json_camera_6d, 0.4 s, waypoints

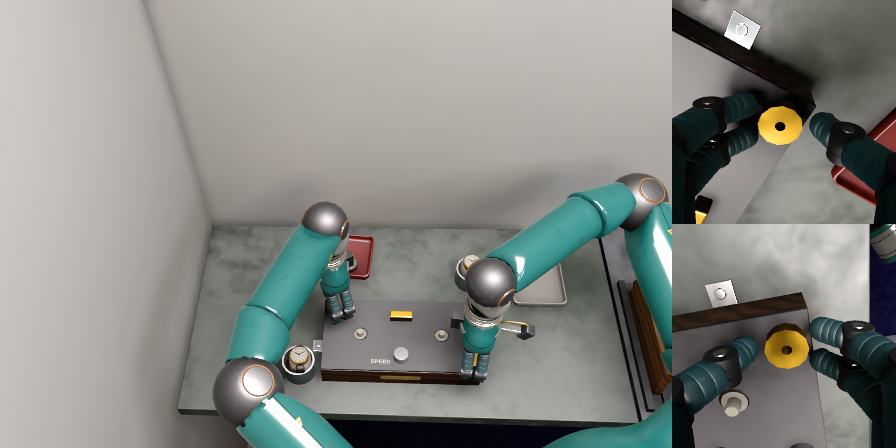R 234 228 1191, 5 61 79, -18 78 -60, 32, tips 0 -25 146, 12 24 146, -12 24 147. L -5 142 1270, 5 61 79, -39 -72 57, 33, tips 0 25 145, 12 -25 146, -12 -24 147. Base. Camera 1963, -4 -61 -79
{"right": {"position": [0.234, 0.228, 1.191], "rotation": [0.982, 0.115, -0.148, -0.181, 0.782, -0.597], "gripper": 0.032, "thumb": [0.000, -0.025, 0.146], "index": [0.012, 0.024, 0.146], "middle": [-0.012, 0.024, 0.147]}, "left": {"position": [-0.005, 0.142, 1.270], "rotation": [-0.918, 0.341, -0.203, -0.394, -0.718, 0.574], "gripper": 0.033, "thumb": [0.000, 0.025, 0.145], "index": [0.012, -0.025, 0.146], "middle": [-0.012, -0.024, 0.147]}, "base": [0.000, 0.000, 0.000]}

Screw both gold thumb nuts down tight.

{"right": {"position": [0.232, 0.229, 1.190], "rotation": [0.702, -0.580, 0.413, 0.711, 0.533, -0.459], "gripper": 0.032, "thumb": [0.000, -0.025, 0.145], "index": [0.012, 0.025, 0.146], "middle": [-0.012, 0.024, 0.147]}, "left": {"position": [-0.006, 0.143, 1.269], "rotation": [-0.187, 0.787, -0.588, -0.981, -0.120, 0.152], "gripper": 0.033, "thumb": [0.000, 0.025, 0.145], "index": [0.012, -0.025, 0.146], "middle": [-0.012, -0.025, 0.147]}, "base": [0.000, 0.000, 0.000]}
